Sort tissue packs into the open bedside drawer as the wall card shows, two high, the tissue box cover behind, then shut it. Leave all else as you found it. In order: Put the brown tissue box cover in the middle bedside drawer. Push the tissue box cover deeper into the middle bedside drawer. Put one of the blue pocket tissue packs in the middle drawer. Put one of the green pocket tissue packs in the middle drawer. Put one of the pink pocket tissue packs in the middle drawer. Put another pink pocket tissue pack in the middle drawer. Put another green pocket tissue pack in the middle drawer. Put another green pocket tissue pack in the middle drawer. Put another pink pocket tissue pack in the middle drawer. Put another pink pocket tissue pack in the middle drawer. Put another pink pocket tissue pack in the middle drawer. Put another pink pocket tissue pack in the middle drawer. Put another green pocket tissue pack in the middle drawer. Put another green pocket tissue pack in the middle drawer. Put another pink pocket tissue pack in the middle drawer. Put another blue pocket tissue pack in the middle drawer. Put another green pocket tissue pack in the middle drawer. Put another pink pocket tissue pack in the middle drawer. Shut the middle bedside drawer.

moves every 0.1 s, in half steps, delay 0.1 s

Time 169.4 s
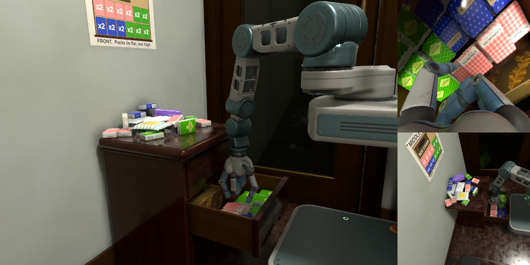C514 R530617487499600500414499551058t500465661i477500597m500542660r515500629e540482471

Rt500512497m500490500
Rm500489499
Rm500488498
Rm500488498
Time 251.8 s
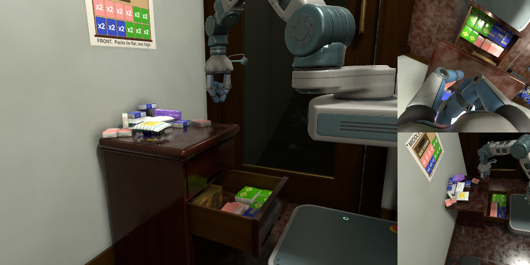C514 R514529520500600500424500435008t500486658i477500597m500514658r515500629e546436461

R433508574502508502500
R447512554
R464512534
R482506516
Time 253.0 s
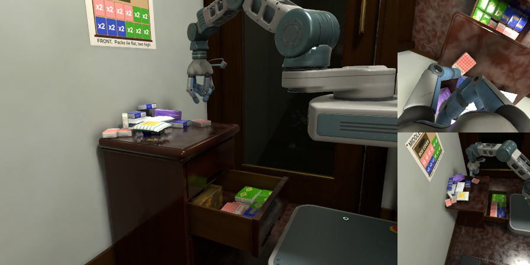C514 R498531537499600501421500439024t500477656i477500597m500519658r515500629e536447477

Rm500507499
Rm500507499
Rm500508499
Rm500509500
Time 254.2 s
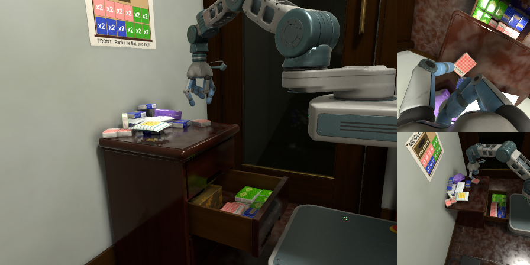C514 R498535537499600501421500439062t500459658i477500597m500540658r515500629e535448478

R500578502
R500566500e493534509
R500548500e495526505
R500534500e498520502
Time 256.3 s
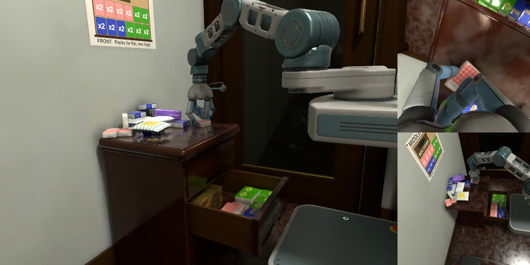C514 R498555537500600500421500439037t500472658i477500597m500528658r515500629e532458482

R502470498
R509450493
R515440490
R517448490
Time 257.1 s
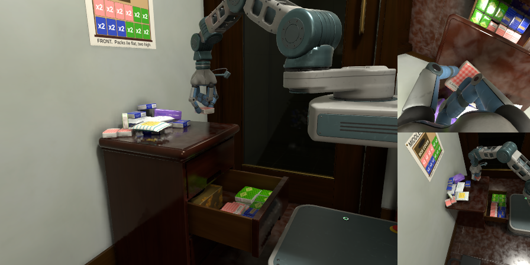C514 R502541535500600500421500439037t500472658i477500597m500528658r515500629e536449477

hold
R512500487500498500500
R526500471500496500500
R545498447500494500500
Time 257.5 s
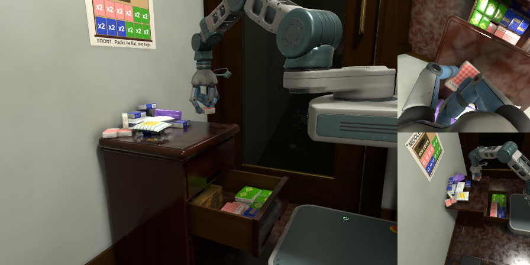C514 R503541533500600500421500438037t500472658i477500597m500528658r515500629e537448476

R561500429500492500500
R570500418500490500500m500498500e545460429
R573502414500490500500
R573510412500488498500
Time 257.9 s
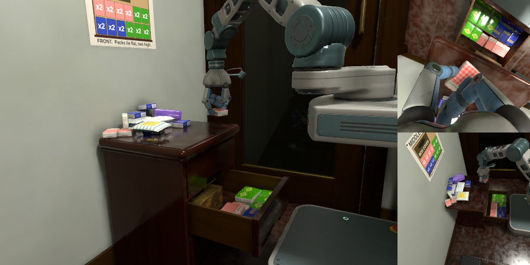C514 R516541518499600501425500434037t500472658i477500597m500528658r515500629e544441464

R571522414498488498500
R564540419498486498500m500498499
R557558424498486498500
R544578435500486498500
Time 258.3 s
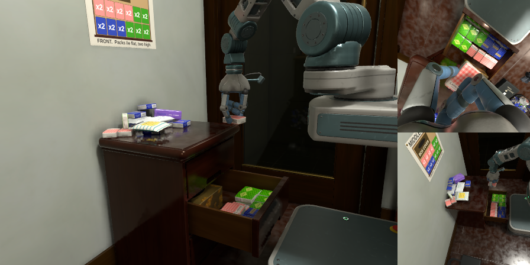C514 R530548500500600500432500427037t500472658i477500597m500528658r515500629e553434452

R531592447500486500500e503534508
R517602462500488500500
R507608475500488500500
R498612484500488498500
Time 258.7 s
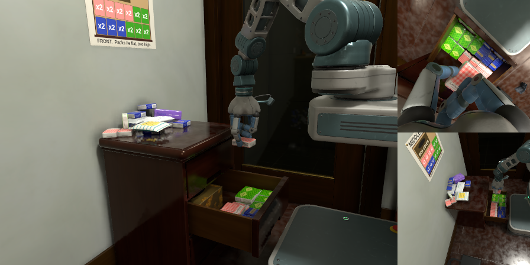C514 R536568490500600500439500421037t500472658i477500597m500528658r515500629e554440454

R493612489500490500500
R489612493502490500500
R489610495502490500500e472592533
R486604498e477594525
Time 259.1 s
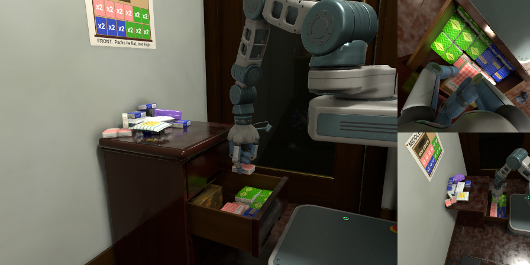C514 R535592488501600500446500416037t500472658i477500597m500528658r515500629e547457464

R483594504502496502500
R487580507
R492566503
R498552502
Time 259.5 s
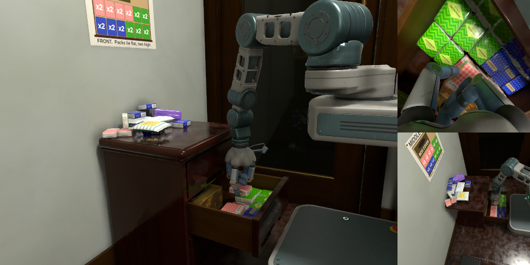C514 R532611488500600500448500414037t500472658i477500597m500528658r515500629e542475469

R500542500
R502530498500500500500
R504520498
R502510500
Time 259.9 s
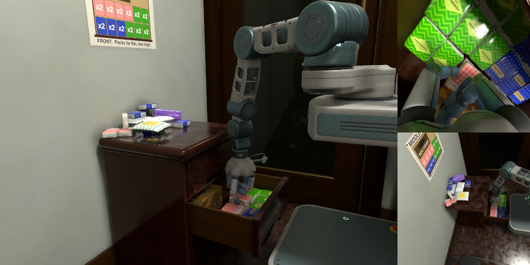C514 R532619488500600500448500414037t500472658i477500597m500528658r515500629e541484471

hold
R500500500
hold
hold
Rt500487500m500508499
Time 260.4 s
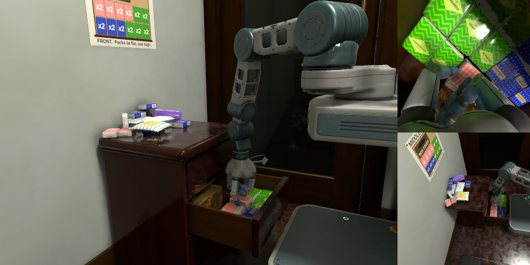C514 R532620488500600500448500414037t500472658i477500597m500528658r515500629e541485472

hold
Rm500509500
Rt500495500m500509501
Rm500507501
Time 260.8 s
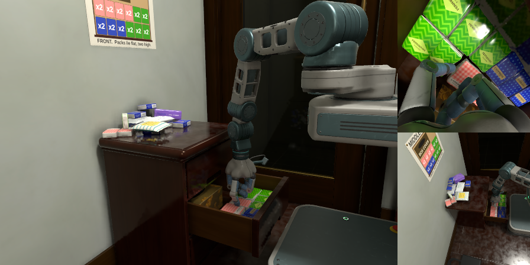C514 R532620488500600500448500414054t500461658i477500597m500534657r515500629e541485472

Rm500505500
hold
Rt500499500
hold
hold
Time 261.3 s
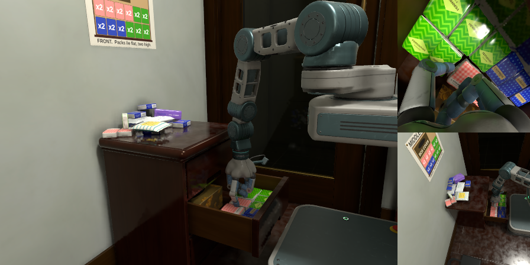C514 R532620488500600500448500414060t500460658i477500597m500539657r515500629e541485472

hold
hold
R502486498
R504468497
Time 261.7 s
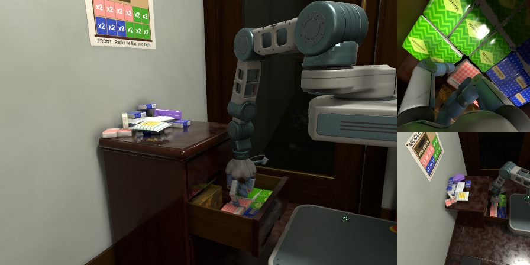C514 R532620488500600500448500414061t500460657i477500597m500539657r515500629e541485472

R511440493
R517420490e521424474
R529420479
R543436465
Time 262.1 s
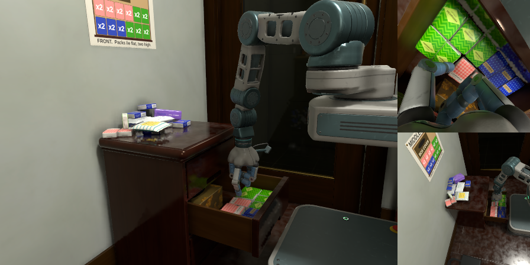C514 R535606486500600501448500415062t500459658i477500597m500541657r515500629e543474469

R558460451
R572482438
R579494431
R577500431
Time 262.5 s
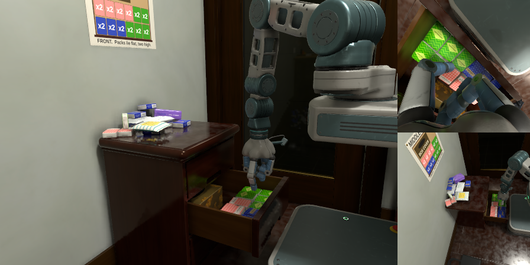C514 R548599475500600500448500414063t500459658i477500597m500541657r515500629e551463465

R568512440e538508523
R556526450e527526542
R536546468
R518558482
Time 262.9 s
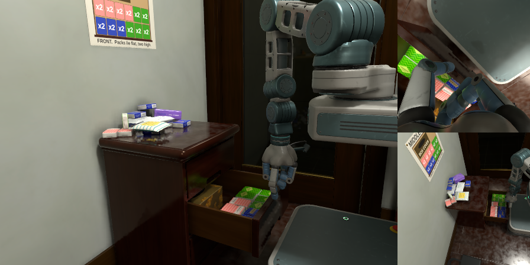C514 R561602463500600500448500415063t500459658i477500597m500541657r515500629e559464469

R507554495
R502540498
R500522500
hold
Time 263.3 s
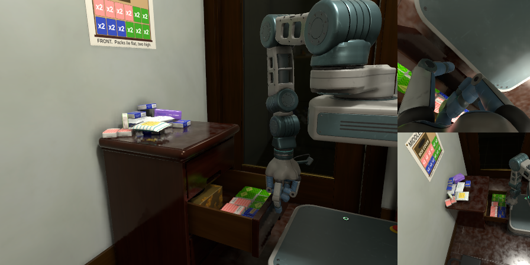C514 R563613462500600500448500414063t500459658i477500597m500541657r516500628e560476473

Rr503500499
Rr504500498
Rr506500498
R496504503r507500497
R485504508
R467506520r506500496
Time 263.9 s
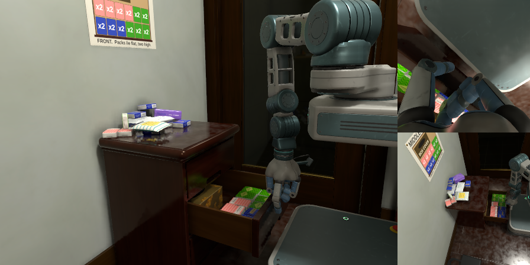C514 R562613462500600500448500414063t500459658i478500596m500541657r517500628e560476473

R448506532
R437504539r502500497
R432504542r500500498
R432506542500500502500r498500499
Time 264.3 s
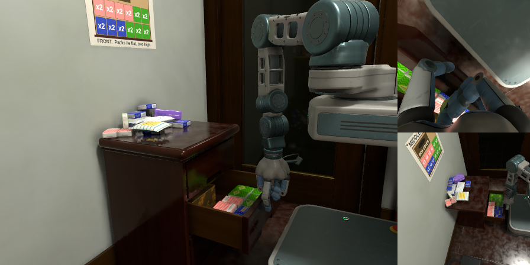C514 R554613467500600500448500414063t500459658i480500596m500541657r519500626e552476472

R432506542503500506500r497500501
R435506540508500513500r496500503e485508492
R437506539512500520500r496500505
R441506537515500524500r496500507
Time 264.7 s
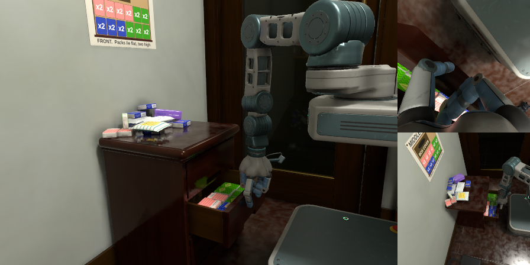C514 R540613475495600503449500414063t500459658i478500595m500541657r517500625e546476470

R441506535517500530500r498500506
R444508533518500532500r500500504
R448508530518500532500r502500502
R454508527518500532500r504500500
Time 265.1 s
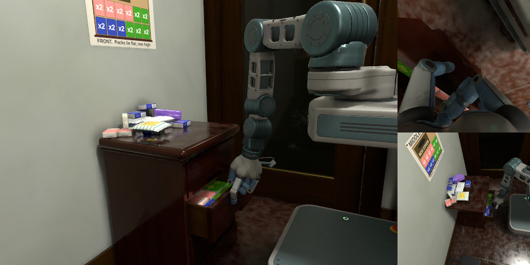C514 R528614482475596515449500414063t500459658i477500596m500541657r515500629e549480471

R459508525520500533500r506500497
R461504523520500535500t500499500r507500493
R461504523520500535500r504500494
R467502522517500530500t500499500r503500495
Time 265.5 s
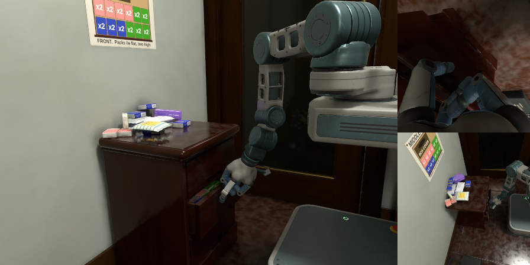C514 R519615488454584528449500414063t500459657i478500597m500541657r515500632e557490472

R472500519513500524500r502500496
R478500515510500515500r502500497
R480500512507500511500
R487500507503500506500
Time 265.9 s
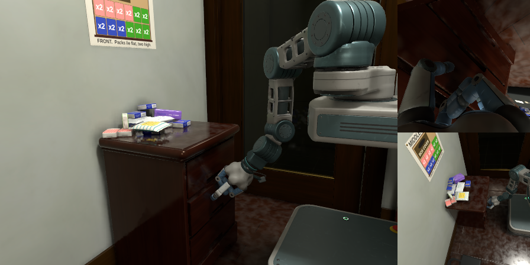C514 R512615492440572536448500414063t500459657i478500597m500541657r515500629e563500470

R494500503
Rm500500501
Rt500500501m500501501
hold
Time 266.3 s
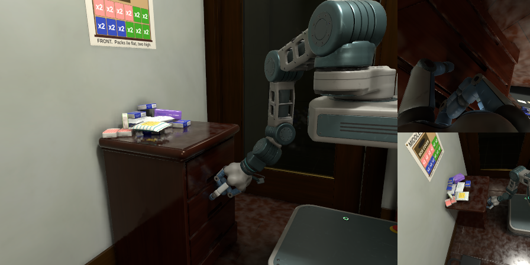C514 R511615493439570537448500414063t500458658i478500597m500541657r515500629e563501469

R496498503
R504494497500500500500
R520486488498500496500
R546474473493500489500t500501499
R563458463490500485500
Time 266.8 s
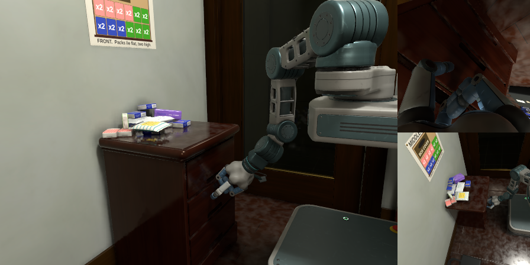C514 R514613491440572536448500415064t500458658i477500597m500541658r515500629e564499469

R565438460488498482500
R561424461487498478500
R559418463485500476500
R557416465483500474500
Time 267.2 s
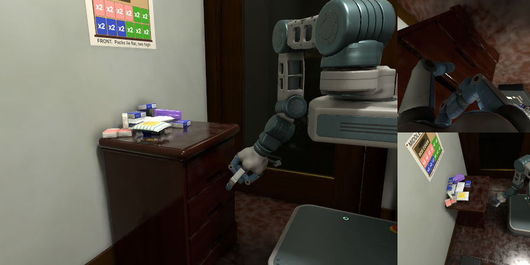C514 R528599483450581530448500414063t500460657i477500597m500542658r515500629e569480470

R554420466483500474500
R552426470485500476500
R539444475490500483500
R526466483493500489500
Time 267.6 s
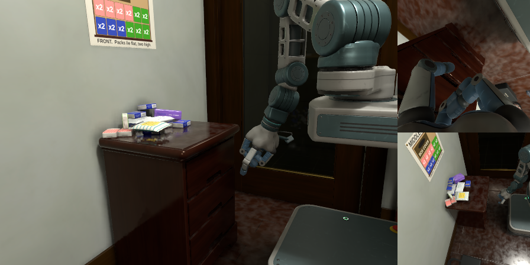C514 R539583476464591522448500414063t500460657i477500597m500542658r515500629e568455464

R513484492495500493500
hold
hold
hold
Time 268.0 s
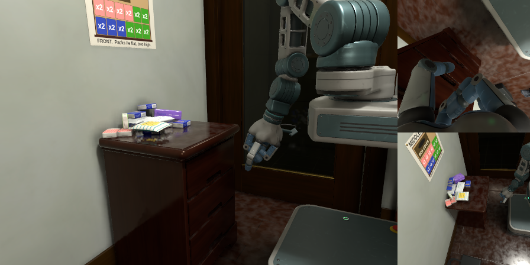C514 R541580475468593519448500414063t500460657i477500597m500542658r515500629e568448461

hold
hold
hold
hold
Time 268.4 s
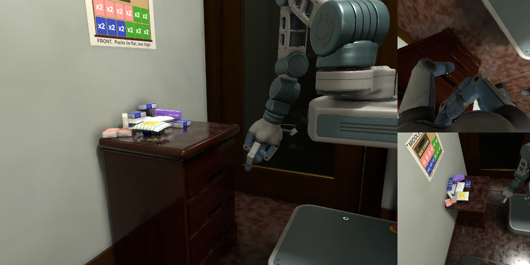C514 R541580475468593519448500414063t500460657i477500597m500542658r515500629e568448461

hold
hold
hold
hold
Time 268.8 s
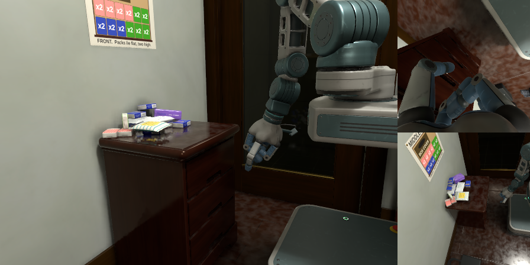C514 R541580475468593519448500414063t500460657i477500597m500542658r515500629e568448461

done
